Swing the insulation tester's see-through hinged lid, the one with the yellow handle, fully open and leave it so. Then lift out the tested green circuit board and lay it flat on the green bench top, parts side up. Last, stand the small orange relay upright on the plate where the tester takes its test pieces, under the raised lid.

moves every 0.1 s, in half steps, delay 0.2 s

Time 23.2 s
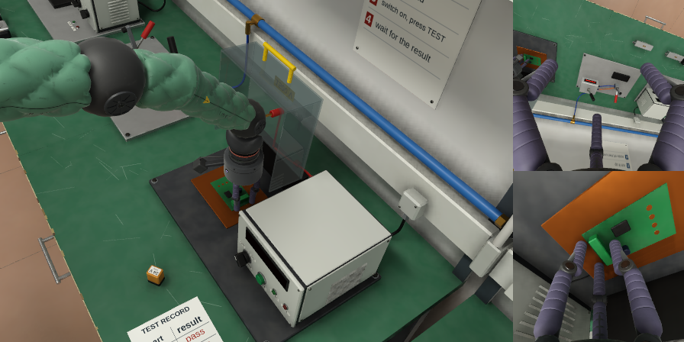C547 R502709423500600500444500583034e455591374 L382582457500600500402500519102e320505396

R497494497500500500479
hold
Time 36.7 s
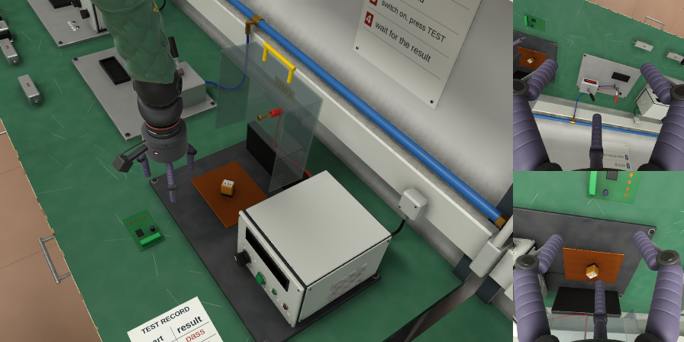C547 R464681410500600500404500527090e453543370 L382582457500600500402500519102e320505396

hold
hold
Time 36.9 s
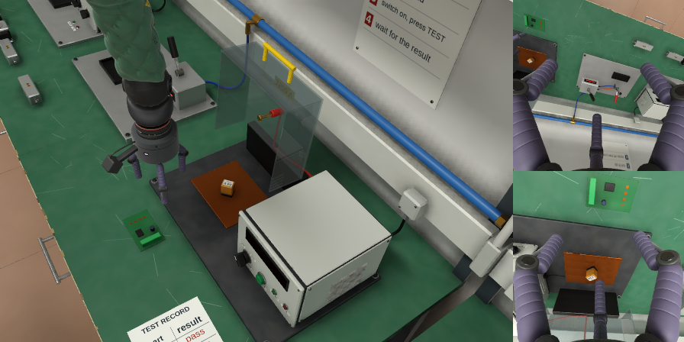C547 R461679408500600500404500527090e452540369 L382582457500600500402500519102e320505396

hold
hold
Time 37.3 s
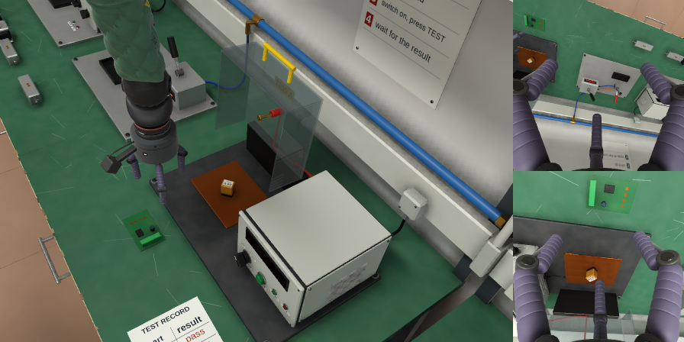C547 R461679408500600500404500527090e452540369 L382582457500600500402500519102e320505396

hold
hold
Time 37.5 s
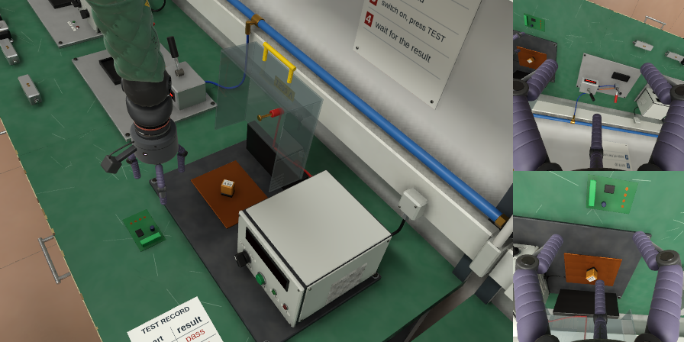C547 R461679408500600500404500527090e452540369 L382582457500600500402500519102e320505396

hold
hold
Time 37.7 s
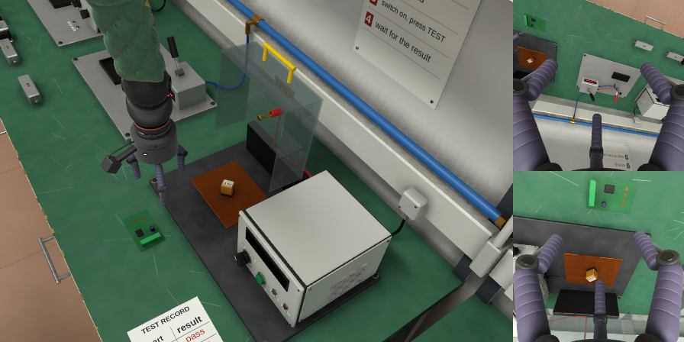C547 R461679408500600500404500527090e452540369 L382582457500600500402500519102e320505396

hold
hold
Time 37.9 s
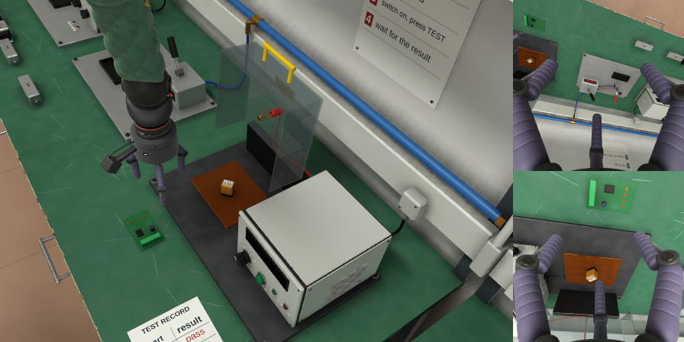C547 R461679408500600500404500527090e452540369 L382582457500600500402500519102e320505396

done
